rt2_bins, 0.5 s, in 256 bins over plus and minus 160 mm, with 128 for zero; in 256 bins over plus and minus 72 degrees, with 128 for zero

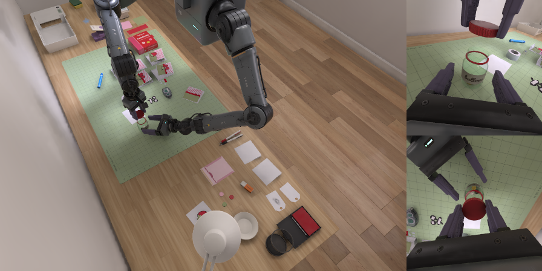R 436 103 134, 0 0 -100, 93 37 0, 44. L 415 125 51, 69 -69 -24, -71 -71 0, 76. Base. Camera 579 879 1066, -30 -46 -84, -84 54 1

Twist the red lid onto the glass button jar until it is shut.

0 129 129 115 128 129 128 174 145 111 121 128 128 129 75 128 128 128
